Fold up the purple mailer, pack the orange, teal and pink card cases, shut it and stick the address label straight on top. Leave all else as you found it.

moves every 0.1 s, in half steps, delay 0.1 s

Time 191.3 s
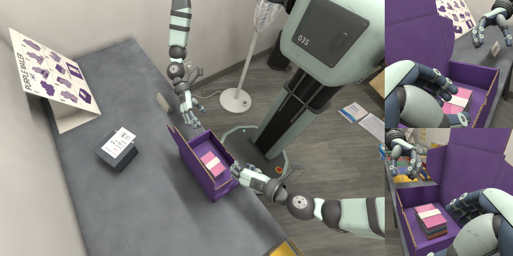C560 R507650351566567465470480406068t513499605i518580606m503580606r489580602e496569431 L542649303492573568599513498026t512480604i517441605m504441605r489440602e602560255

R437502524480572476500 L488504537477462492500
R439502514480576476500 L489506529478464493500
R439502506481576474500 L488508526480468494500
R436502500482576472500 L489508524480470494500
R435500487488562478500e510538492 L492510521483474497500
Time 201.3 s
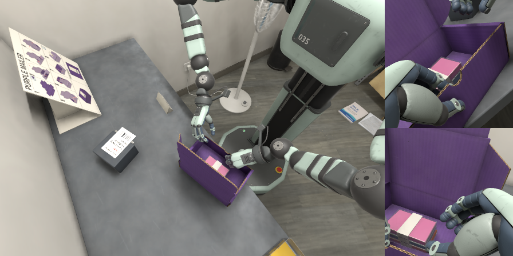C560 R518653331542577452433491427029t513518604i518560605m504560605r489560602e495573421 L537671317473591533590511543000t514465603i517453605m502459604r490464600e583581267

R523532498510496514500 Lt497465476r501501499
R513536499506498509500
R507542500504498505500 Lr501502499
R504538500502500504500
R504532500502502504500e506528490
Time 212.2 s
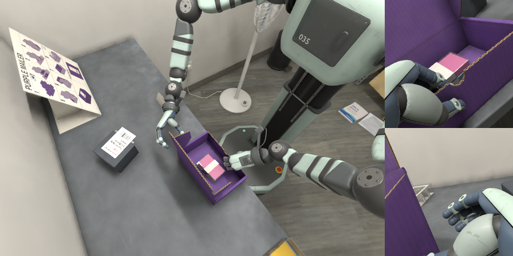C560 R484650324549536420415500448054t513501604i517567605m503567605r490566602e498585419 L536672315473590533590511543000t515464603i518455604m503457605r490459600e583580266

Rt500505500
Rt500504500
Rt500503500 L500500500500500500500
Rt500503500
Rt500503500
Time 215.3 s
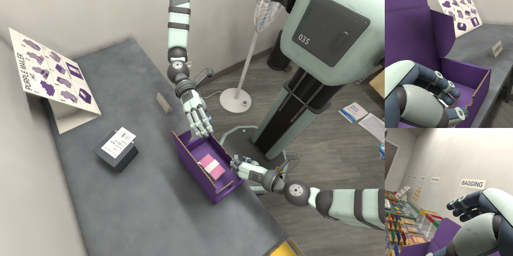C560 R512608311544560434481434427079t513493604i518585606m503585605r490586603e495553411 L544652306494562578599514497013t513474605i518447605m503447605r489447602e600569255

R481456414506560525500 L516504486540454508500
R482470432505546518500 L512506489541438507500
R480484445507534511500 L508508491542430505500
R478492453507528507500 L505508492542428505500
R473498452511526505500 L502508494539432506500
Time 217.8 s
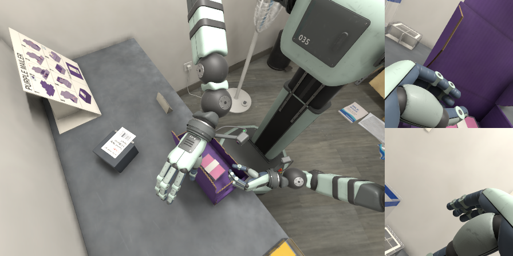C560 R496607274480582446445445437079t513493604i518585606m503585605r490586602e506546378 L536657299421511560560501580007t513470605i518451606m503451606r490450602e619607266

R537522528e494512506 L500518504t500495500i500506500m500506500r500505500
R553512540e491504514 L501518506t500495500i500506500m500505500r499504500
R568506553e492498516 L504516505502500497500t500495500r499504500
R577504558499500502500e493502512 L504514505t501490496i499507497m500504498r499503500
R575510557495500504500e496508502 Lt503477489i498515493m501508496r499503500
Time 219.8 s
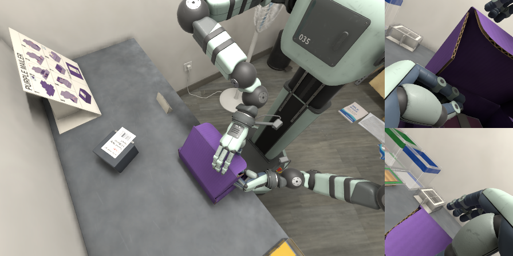C560 R529631298491591459439462430081t516484601i518585606m503585605r490586602e501572384 L535658299420513559560503580000t512464603i519459605m503459605r490457602e618608267

Rt497505502
Rt497506502 L504514505
Rt497506502
Rt497506502 Li499501500
Rt497507502
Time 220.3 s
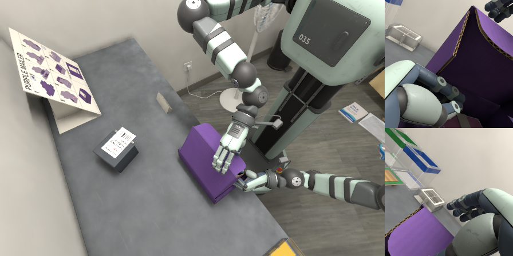C560 R529631298492591459439462430081t513489603i518585606m503585605r490586602e501572384 L535658299420513559560503580000t512464603i520458606m503459605r490458602e618608267

hold
Rt498506501
Rt498505501
hold
hold
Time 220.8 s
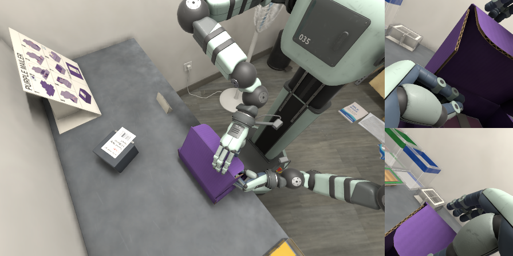C560 R529631298492591459439462430078t512495605i518585606m503585605r490586602e501572384 L535658299420513559560503580000t512464603i519458606m503459605r490458602e618608267

R496502500501502498500t499502500i500501499r500501500
R492506497506502494500t501500500i500498500m500496500r500497500
R490510496511504490500t501499500i500495500m500493500r500494500
R489514498515506488500i500491500m500490500r500490500
R491518499516506486500i500489500m500489500r500489500
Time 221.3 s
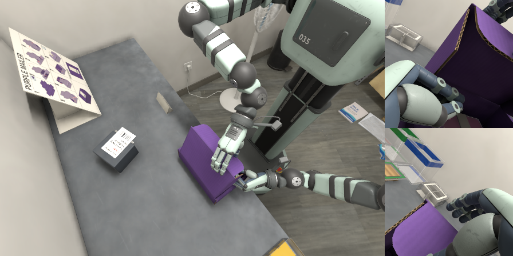C560 R528633298496593464436470429075t513493604i518581606m503581605r490582602e502576385 L535658299420513559560503580000t512464603i519458606m503459605r490458602e618608267

R492516497516506486500t499501500i500490500m500490500r500489500
R494514498512504489500i500496500m500495500r500496500e510516492
R496510500508502491500i500496500m500496500r500496500
R496510502507500493500t499508502m500499500
R499510502506500494500t499524503i500490499m500495499 Lm500501500
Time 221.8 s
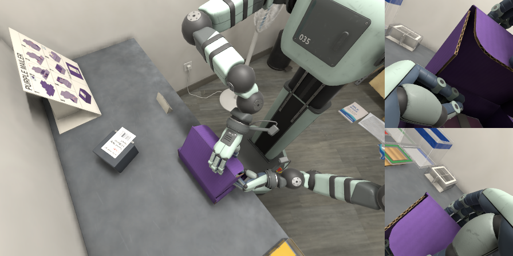C560 R527636297505597475431486429066t514492604i518570606m503570605r490571603e504581383 L535658299420513559560503580000t512464603i519458606m503459605r490458602e618607267

R499510502505500496500t500541499i499481497m500490498
R497506501505500496500t502549492i499476495m500487497
R497506501t501534493i499480495m500491498r500495500
R499506502504500498500t501525490i500474493m501485498r500492500
Rt500517491i500475493m501483498r500490500
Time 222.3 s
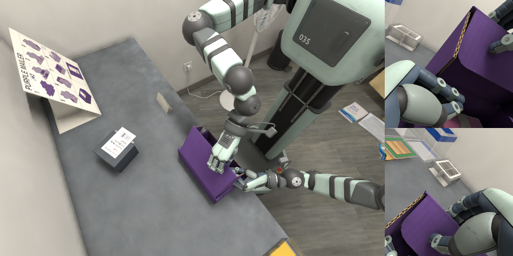C560 R526638297509597480430492429017t515529603i518558604m503558603r490566603e504581382 L535658299420513559560503580000t511464603i519459605m503460605r490458602e618608267

R502506504t499508496i499481496m500486499r500489500
R506508506501498498500t498499500i498488498m500491499r500489500
Rt499494501i499493498m500495499r500488500
Rt499493501i500495499m500496499r500491499
Rt498494501i500496499m500497499 Lt500498499
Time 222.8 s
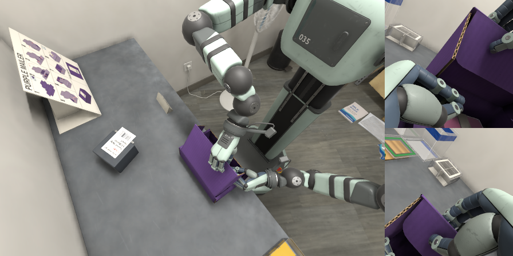C560 R526638297510597479430492429016t515524603i518553605m503553605r490551603e504581382 L536658299420512559560503580000t511465603i518460605m503460605r491458602e618608267

Rt498495500r500499499
Rt498497500i500497499 Li501498501
Rr500500499
Rt499500500i500497499
Rm500498500r500501500
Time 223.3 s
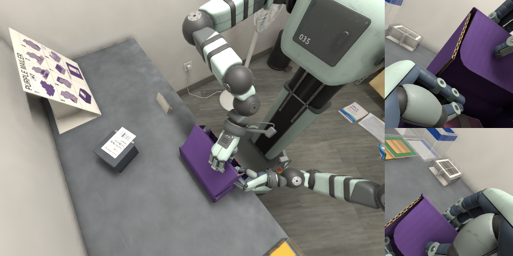C560 R526638297510597480430492429025t514516604i518555605m503553605r489551602e504581382 L536658299420512559560503580000t511465603i519460605m503460605r491458602e618608267

Rt499500501i500497500
Rt499500500
Rt499500500
hold
Ri500497499
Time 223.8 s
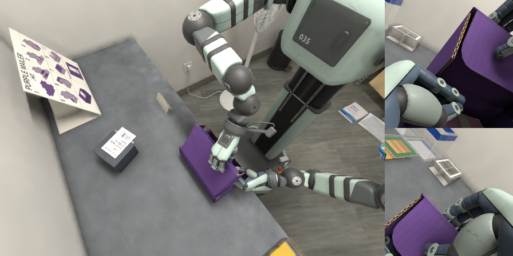C560 R526637298510597480430492429028t514514604i518555606m503554606r489553603e504581382 L536658299420512559560503580000t511465603i519460605m503460605r491458602e618608267

hold
R500500500500500500500t499501500
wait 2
Lt499499499
hold
R500500500
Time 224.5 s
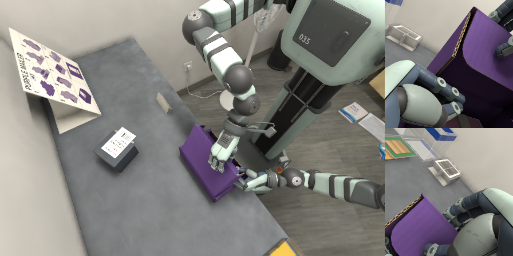C560 R526637297510597480430492429029t514514604i518555606m503554606r489552603e504580382 L536658299420512559560503580000t511465602i519459605m503460605r491458602e618608267

hold
Lt499498500
hold
Rt499501500r500499500
Ri500499500m500499500 L505504503
Rt500499500i500501500m500501500r500501500 L506490506506502499500
L510484504506506499500
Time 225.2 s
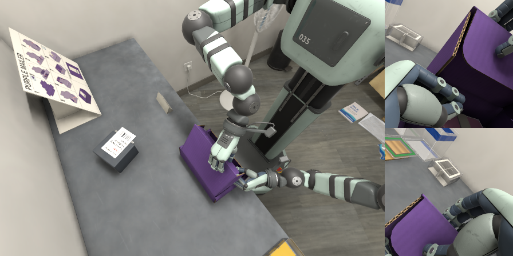C560 R526637297510597480430492429029t514513605i518556606m503554606r489552603e504580382 L536657299421513559560502580000t511464603i519458606m503460605r490458602e619607266

Rt500499500i500501500m500501500r500502500 L514482500503508499500i499501499
Rt500499500i500501500m500501500r500502500 L529486473498512496500
Rt500499500i500502500m500502500r500502500 L548492438494516494500
Rt499495500i500506500m500506500r500506500 L560494417491520492500
Rt498492500i500513499m500513499r500510500 L560498417489522491500i500502500
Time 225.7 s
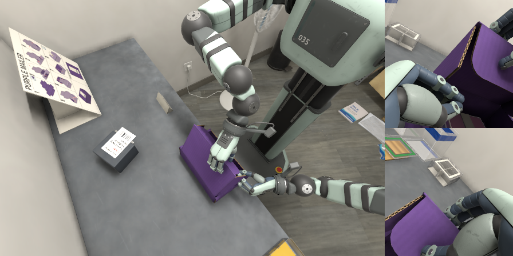C560 R526637297510597480430492429035t515511604i518559606m503557606r489555603e504580382 L544655291428517567568500573000t511464603i519458605m503459605r489458602e626595259

Rt498490499i499516498m501517498r500515500 L530502434489520488500
Rt498492499 L489506458489516488500
R500504507i500503500m501504500 L445512460486510489500
R505510508500498500500t499507501i500494501m500497501r500501499 L408520444484506488500
R507510507499498502500t500511501r500496499 L392524432484504488500
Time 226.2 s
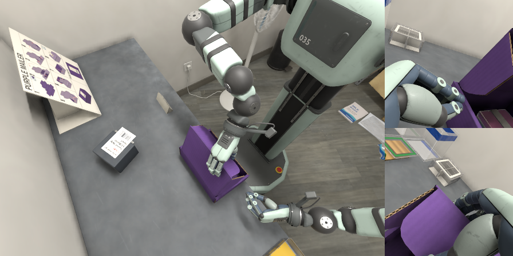C560 R526637297510597480430492429062t513500604i517574604m504574604r489570603e504580382 L545657276440530574578500563000t511464603i519458606m503459605r489458602e625588256

R508508510497500505500t500512501m500497500 L394526433485504490500i499502499
R510510511493502507500i500495500 L416524454486506491500
R512512515489502510500i500494500m500497500r500497500 L441520481489510491500
R516512520487502513500t500505500i500493500m500496500 L452516512492516495500
R518514521486502515500t500505500r500499500 L448512541497522498500
